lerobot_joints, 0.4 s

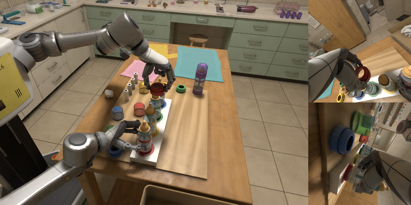R joints 69 45 -83 107 -8 -21 11, 686 58 939, 90 27 -34, -29 96 0, 47, tips 13 18 134, 24 81 135, 7 82 135, -11 81 131. L joints 81 55 -54 110 62 -103 83, 690 200 1088, 0 0 -100, -94 -34 0, 47, tips 13 -17 134, 26 -81 135, 7 -80 135, -11 -47 60. Torso joints 626. Base. Camera 858 -357 1499, -24 73 -64, 94 33 2
{"right_j1.pos": 69.0, "right_j2.pos": 45.1, "right_j3.pos": -83.1, "right_j4.pos": 106.7, "right_j5.pos": -8.5, "right_j6.pos": -20.9, "right_j7.pos": 11.4, "right_grip.pos": 45, "right_thumb_x.pos": 13.2, "right_thumb_y.pos": 17.8, "right_thumb_z.pos": 134.1, "right_index_x.pos": 24.5, "right_index_y.pos": 80.6, "right_index_z.pos": 135.4, "right_middle_x.pos": 6.5, "right_middle_y.pos": 81.5, "right_middle_z.pos": 135.1, "right_ring_x.pos": -11.2, "right_ring_y.pos": 81.2, "right_ring_z.pos": 131.2, "left_j1.pos": 81.5, "left_j2.pos": 55.3, "left_j3.pos": -54.2, "left_j4.pos": 109.8, "left_j5.pos": 61.5, "left_j6.pos": -103.1, "left_j7.pos": 83.1, "left_grip.pos": 45, "left_thumb_x.pos": 13.1, "left_thumb_y.pos": -17.4, "left_thumb_z.pos": 134.1, "left_index_x.pos": 26.0, "left_index_y.pos": -80.5, "left_index_z.pos": 135.4, "left_middle_x.pos": 7.0, "left_middle_y.pos": -79.9, "left_middle_z.pos": 135.4, "left_ring_x.pos": -10.6, "left_ring_y.pos": -46.5, "left_ring_z.pos": 60.4, "t1.pos": 625.8, "forward.pos": 0.0, "left.pos": 0.0, "turn_left.pos": 0.0}

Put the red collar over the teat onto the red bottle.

{"right_j1.pos": 69.0, "right_j2.pos": 45.1, "right_j3.pos": -83.0, "right_j4.pos": 106.8, "right_j5.pos": -8.4, "right_j6.pos": -20.8, "right_j7.pos": 11.4, "right_grip.pos": 31, "right_thumb_x.pos": 14.2, "right_thumb_y.pos": 41.8, "right_thumb_z.pos": 129.1, "right_index_x.pos": 23.5, "right_index_y.pos": 68.0, "right_index_z.pos": 132.2, "right_middle_x.pos": 6.3, "right_middle_y.pos": 73.0, "right_middle_z.pos": 133.2, "right_ring_x.pos": -11.2, "right_ring_y.pos": 77.9, "right_ring_z.pos": 130.5, "left_j1.pos": 98.3, "left_j2.pos": 44.4, "left_j3.pos": -72.7, "left_j4.pos": 101.8, "left_j5.pos": 70.7, "left_j6.pos": -105.8, "left_j7.pos": 108.3, "left_grip.pos": 31, "left_thumb_x.pos": 14.2, "left_thumb_y.pos": -41.0, "left_thumb_z.pos": 129.9, "left_index_x.pos": 24.6, "left_index_y.pos": -68.1, "left_index_z.pos": 133.2, "left_middle_x.pos": 6.6, "left_middle_y.pos": -68.4, "left_middle_z.pos": 132.3, "left_ring_x.pos": -10.6, "left_ring_y.pos": -46.6, "left_ring_z.pos": 60.4, "t1.pos": 625.2, "forward.pos": 0.0, "left.pos": 0.0, "turn_left.pos": 0.0}
